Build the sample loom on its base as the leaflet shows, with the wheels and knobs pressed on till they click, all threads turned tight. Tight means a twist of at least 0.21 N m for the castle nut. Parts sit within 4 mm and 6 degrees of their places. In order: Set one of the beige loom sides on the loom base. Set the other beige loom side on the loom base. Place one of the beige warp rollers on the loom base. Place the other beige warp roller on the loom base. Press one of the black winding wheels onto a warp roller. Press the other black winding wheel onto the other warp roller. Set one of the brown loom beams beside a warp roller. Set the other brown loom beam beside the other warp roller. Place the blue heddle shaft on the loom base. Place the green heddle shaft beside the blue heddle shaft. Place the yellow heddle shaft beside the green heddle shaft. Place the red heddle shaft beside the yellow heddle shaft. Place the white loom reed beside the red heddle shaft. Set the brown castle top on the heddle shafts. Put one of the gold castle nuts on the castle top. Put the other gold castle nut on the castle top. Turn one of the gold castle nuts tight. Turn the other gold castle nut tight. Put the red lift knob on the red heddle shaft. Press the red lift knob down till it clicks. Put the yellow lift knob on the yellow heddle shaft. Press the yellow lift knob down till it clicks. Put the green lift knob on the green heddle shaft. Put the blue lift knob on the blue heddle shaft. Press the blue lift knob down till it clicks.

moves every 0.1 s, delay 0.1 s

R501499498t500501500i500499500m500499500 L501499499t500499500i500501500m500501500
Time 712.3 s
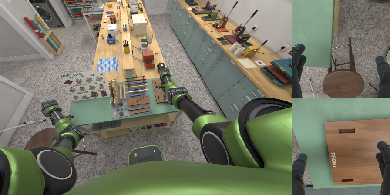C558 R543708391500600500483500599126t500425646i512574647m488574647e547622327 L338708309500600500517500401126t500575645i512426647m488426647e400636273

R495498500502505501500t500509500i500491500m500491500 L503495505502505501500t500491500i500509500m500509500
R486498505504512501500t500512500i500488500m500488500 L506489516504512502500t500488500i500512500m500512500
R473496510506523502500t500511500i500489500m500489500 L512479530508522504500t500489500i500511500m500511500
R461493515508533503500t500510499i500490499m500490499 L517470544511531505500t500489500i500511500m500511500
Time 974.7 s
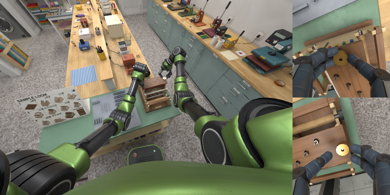C558 R542663407500600500599500511033t500475645i512525647m488525647e556626324 L492669391499600497510503599017t500518645i512486646m488483647e464632295

R498518499500492500500t500504500i500496500m500496500 L499502498503460500500t500503500i500498500m500498500
R499515499500497500500t500505500i500495500m500495500 L499501499502444500500t500503500i500496500m500497500
Ri500495500m500495500 L499499499502436501500t500505500i500491500m500495500
Rt500503499i500497499m500497499 L499498499501432501500t500506500i500491500
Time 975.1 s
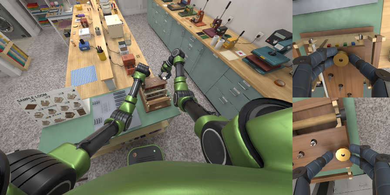C558 R542667407500600500598500520029t500477645i512523647m488523647e556625325 L492669391500600498487502599022t500521645i512484646m488481647e466632295

R499500498501503500500t500513496i500490497m500490497 L498498499501430501500t500497500i500498500m500503499
R499499499501524500500t500519492i500485495m500485495 L498498499501430501500t500489497i500510498m500510497
R498499499500548500500t500519492i500485495m500484495 L497498499501434501500t500476491i500521493m500519493
R499499499500568500500t500516493i500487495m500486495 L497498498501452502500t500470484i500527489m500524490
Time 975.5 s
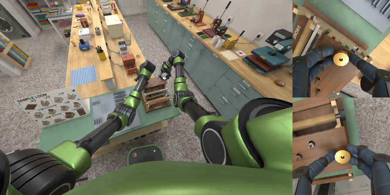C559 R542669407500600500599500515019t500482644i512517646m488518646e555626324 L492669391501600499420502560024t500521645i512479646m488481646e472624301

R499498498500578500500t500514494i500489496 L498497498501476502500t500474487i500522491m500519492
R499498498501582500500t500511496i500492497m500489496 L499497498500512501500t500477489
R499498498501580500500t500509497i500494498m500491497 L499497499500543500500t500478490i500520492m500517493
R498498499502559501500t500503499i500498499m500497499 L499497499500566500500t500479491m500516494
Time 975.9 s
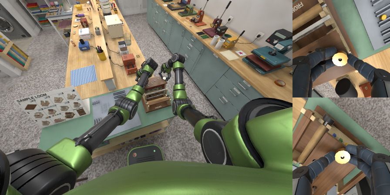C559 R542669407501600498583498444018t500482644i512516646m488518646e554635314 L492670390500600500404500528016t500517643i512483645m488485645e474617305

R498498498502530501500t500500499i500501500m500501500 L499497498501578500500t500480491i500519493
R498498498502490500500t500499500i500502500m500502500 L499497498501582500500t500481491i500518493m500514495
R498498498501457499500t500498500i500503500m500503500 L500497499502580500500t500485494i500513495m500510496
R499498498500434499500t500498500i500503500m500503500 L500497500503559500500t500495499i500504499m500503499
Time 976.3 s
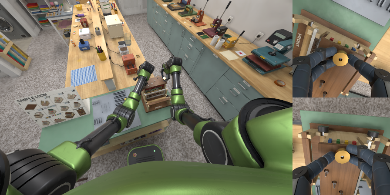C559 R542669407500600499550500414022t500480644i512518646m488520646e552639309 L492669390501600498447502585016t500518643i512484646m488485645e469629297

R499499498500423500500t500498501i500499501m500498501 L500497500503530500500t500501500i500499500m500499500
R499498498500418501500t500510497i500492498m500491498 L499497500502491500500t500502500i500498500m500498500
R498498498500420502500t500522491i500482494m500481494 L498498499501458499500t500503500i500498500m500497500
R498498498500441503500t500531484i500477489m500477489 L498499499500435499500i500499499
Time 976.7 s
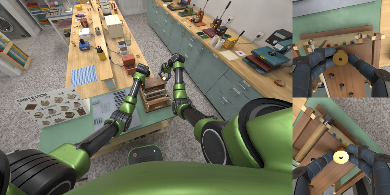C558 R542669407502600500595498469022t500479645i512518646m488519646e555633317 L492669391499600500489500599021t500520644i512481646m488483645e466633294

R498497498500470503500t500525487i500482492m500480491 L499499499501423500500t500502501i500499500m500498501
R499497498500510501500t500522490i500483493m500480492 L498498499501418501500t500491498i500508498m500507499
R499497499500542500500t500520491i500485494m500482493 L498497498501420502500t500479491i500518494m500517494
R499497499500566500500t500519492i500486495 L497497498501441502500t500471485i500525490m500524490
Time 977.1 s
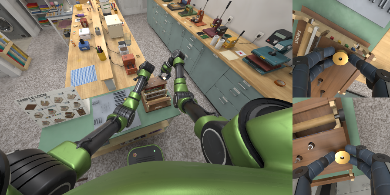C559 R542669407500600500599500513016t500483643i512515645m488518646e556627323 L492669390502600499426502568022t500520644i512481646m488481646e471626299

R498497499501577500500m500483493 L497497498500469502500t500475487i500523490m500519492
R498497499501583501500t500518493m500483494 L498497498500509501500t500477489i500522491m500518493
R498497499502580501500t500514495i500490497m500487496 L498497498500542500500t500478490m500516493
R498497499502559501500t500505499i500497499m500496499 L499497498500565500500t500483494i500517494m500512496
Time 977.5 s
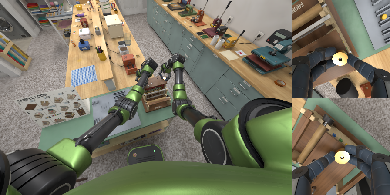C559 R542669407501600498583498444017t500482644i512515645m488518646e554635313 L492669390500600500404501529016t500517643i512483645m488486645e474617305

R497497499503530501500t500499500i500501500m500501500 L499497498501577500500t500487496i500513496m500509497
R498498499502491500500t500498500i500502500m500502500 L499497499502582501500t500486495
R498498499501458500500t500497499i500503499m500502499 L499497499502580500500t500489496i500510497m500507498
R499499499500435500500 L500497500503559500500t500496499i500504499m500502499
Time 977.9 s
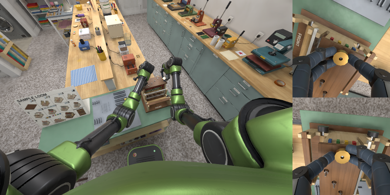C558 R542669407500600499551500414021t500480644i512517646m488520646e552639309 L492669391501600498447502585017t500518644i512483646m488486645e469629297

R499499499500423500500t500497501i500500501m500498500 L499497500502530500500t500501500i500499500m500499500
R499498498500418501500t500509498i500493499m500492498 L499498500502491500500t500502500i500498500m500498500
R498497498500420502500t500522492i500484495m500483494 L498498499501458500500t500503499i500498499m500497499
R498497498500441502500t500530485i500477490m500477490 L498499499500435500500m500498499
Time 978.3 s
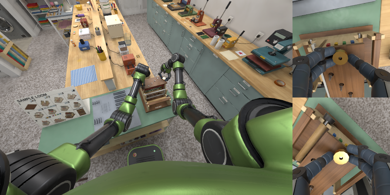C558 R542669407502600499595498469022t500479644i512517646m488518646e555632317 L492669391500600499489500599021t500520644i512480647m488483646e465633294

R498497498500470502500t500527487i500481492 L498499498500423500500t500499502i500500501m500498501
R499497498500510501500t500525488m500478491 L499498498501418501500t500492499i500508498m500507499
R499497499500543501500t500523489i500483493m500479492 L499498498501420501500t500480492i500517494m500517494
R499497499501566500500t500522490i500484494m500480492 L498498497501441502500t500472485i500525489m500524490
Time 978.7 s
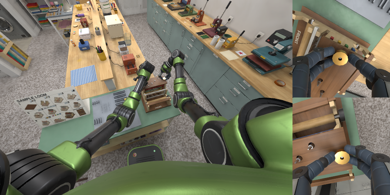C559 R542669407501600500599499516016t500483643i512514645m488518645e556626323 L492669390501600498434502575024t500521645i512480646m488480646e471625299

R499497499501577500500t500520491i500485494 L497497498501469502500t500477488i500520492m500517493
R498497499501582501500t500519492i500486494m500481493 L498497498500509501500t500480491i500519493m500516494
R498497499502580501500t500514494i500489496m500486495 L498497498500542500500t500482492i500517494m500515495
R497497499503559501500t500505499i500496499m500495499 L499497498500566500500t500483493m500514495
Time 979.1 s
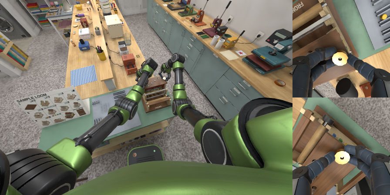C559 R542669407502600498583498445016t500483643i512514645m488518645e554635313 L492669390500600500404500528016t500517643i512483646m488485645e474618305

R497497499503531501500t500499500i500501500m500501500 L499497498501578500500t500484493i500516494m500513495
R498497499502492500500t500498500i500502500m500502500 L499497498501582501500t500485494i500514495m500511496
R498498499501459500500t500498500i500503500m500502500 L499497499502580500500t500489496i500510497m500508497
R499499499500435500500 L500497500503559500500t500496499i500503499m500503499
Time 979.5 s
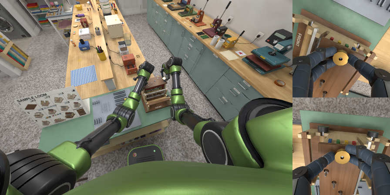C558 R542669407500600499551500414021t500481644i512516646m488520646e552639309 L492669391501600498447502585016t500518644i512483646m488486645e469629297

R499499498500423501500t500496502i500502501m500498501 L499497500503530500500t500501500i500499500m500499500
R499498498500418501500t500508498i500493498m500492498 L499498500502491500500t500502500i500498500m500498500
R498498498500420502500t500521491i500483494m500483494 L498498499501458500500t500503500i500498500m500497500
R498498498500441502500t500530484i500476489m500477489 L498499499500435500500i500498500
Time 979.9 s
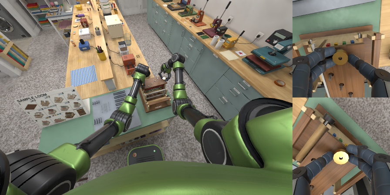C558 R542669407502600499595498469022t500478645i512517646m488519646e555632317 L492669391500600500489500599021t500520644i512480647m488483646e465633294

R498497498500469502500t500525487i500482492m500480491 L498499498500423500500t500499501i500499500m500499501
R499497499500509501500t500523489i500483493m500480492 L498498498501418501500t500492498i500508498m500507498
R499497499500542500500t500522491i500484494m500481493 L498497498501420501500t500480492i500518494m500517494
R499497499501566500500t500521491 L498497498501441502500t500472485i500525489m500524489
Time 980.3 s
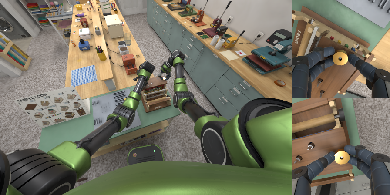C559 R542669407501600500599499513016t500482643i512514644m488517645e555626323 L492669390501600499426502567021t500519644i512480646m488482646e471625299

R499497499501578500500i500485494m500482493 L497497498501469502500t500476488i500520492m500518493
R498497499501582501500t500519492m500483493 L498497498501509501500t500480491i500518493m500516494
R498497499502580501500t500517493i500486495m500484494 L498497498500542500500t500482493i500517494m500514495
R497497499503560501500t500516494i500487495m500485494 L499497498500566500500t500483493i500516494m500513495
